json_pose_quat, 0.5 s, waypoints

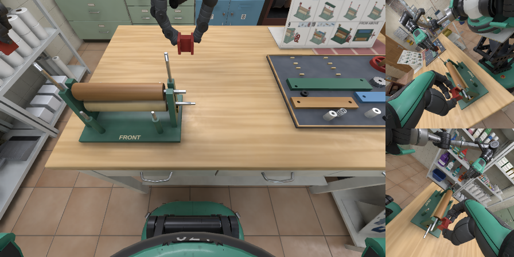R 438 13 253, 1 1 -100, 0 100 1, 22, tips 15 29 124, 23 65 125, 6 65 125, -10 43 56, -22 41 51. L 445 345 253, 0 0 -100, 4 100 0, 12, tips 16 -33 124, 23 -69 126, 5 -51 120, -10 -43 56, -22 -42 51. Base. Head 0 46. Camera 179 1 380, 50 0 -86, 0 -100 0
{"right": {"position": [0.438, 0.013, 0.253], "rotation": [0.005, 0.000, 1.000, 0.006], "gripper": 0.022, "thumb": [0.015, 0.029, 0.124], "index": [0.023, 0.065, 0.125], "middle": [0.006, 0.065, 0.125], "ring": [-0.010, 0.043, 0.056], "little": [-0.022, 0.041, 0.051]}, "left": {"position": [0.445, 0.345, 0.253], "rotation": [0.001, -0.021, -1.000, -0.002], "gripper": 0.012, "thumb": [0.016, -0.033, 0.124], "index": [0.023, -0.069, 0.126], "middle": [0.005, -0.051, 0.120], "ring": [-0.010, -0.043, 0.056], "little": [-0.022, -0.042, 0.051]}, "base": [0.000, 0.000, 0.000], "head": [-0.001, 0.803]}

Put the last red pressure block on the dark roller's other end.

{"right": {"position": [0.439, 0.011, 0.253], "rotation": [0.005, -0.004, 1.000, 0.003], "gripper": 0.007, "thumb": [0.018, 0.057, 0.113], "index": [0.022, 0.051, 0.121], "middle": [0.006, 0.050, 0.119], "little": [-0.021, 0.041, 0.051]}, "left": {"position": [0.445, 0.343, 0.254], "rotation": [-0.001, -0.022, -1.000, -0.002], "gripper": 0.000, "thumb": [0.021, -0.054, 0.116], "index": [0.021, -0.046, 0.119], "middle": [0.005, -0.050, 0.120], "ring": [-0.010, -0.042, 0.056], "little": [-0.021, -0.040, 0.052]}, "base": [0.001, 0.048, 0.000]}
